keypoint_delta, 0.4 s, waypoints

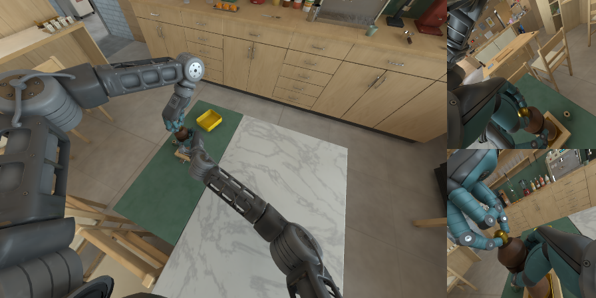R -181 545 389, -77 46 43, 49 1 87, 46, tips 15 16 124, 21 77 126, 4 77 125, -12 73 122. L -182 464 389, 0 100 1, 62 -1 78, 17, tips 15 -31 123, 24 -63 125, 6 -63 124, -10 -40 63. Base. Head 25 59. Camera 676, 0 86 51, 100 0 0

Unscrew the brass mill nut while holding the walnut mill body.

R500500500507499513493499487t500517497i500490499m499496499r500498500 L500500499474499494525499508t502483494i499508498m500506497r500500496 B500500500
